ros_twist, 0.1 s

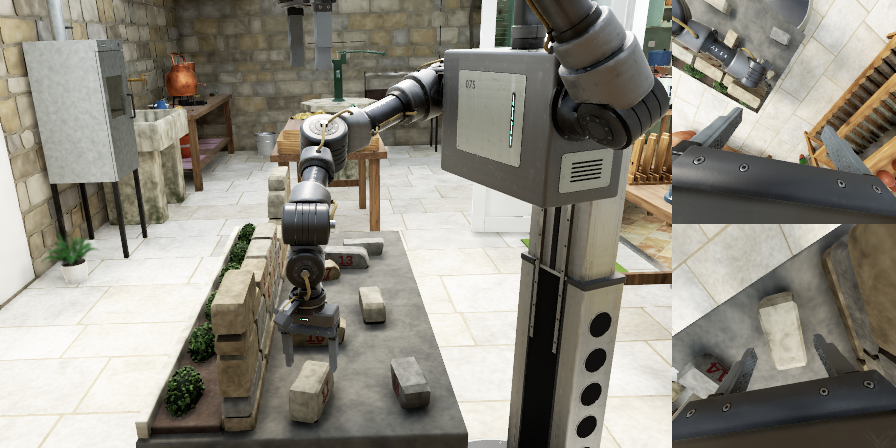R 530 24 98, 0 0 -100, 81 -59 0, 79. L 544 141 671, 0 0 -100, 0 100 0, 110. Base. Camera 802 936 702, -32 -89 -32, -94 35 -3

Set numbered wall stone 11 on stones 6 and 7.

right_twist: {linear: {x: 0.004, y: -0.003, z: -0.025}, angular: {x: 0.00, y: 0.00, z: 0.00}}
right_gripper: {position: 0.079}
left_twist: {linear: {x: 0.000, y: 0.000, z: 0.000}, angular: {x: 0.00, y: 0.00, z: 0.00}}
left_gripper: {position: 0.110}
cmd_vel: {linear: {x: 0.000, y: 0.000}, angular: {z: 0.00}}
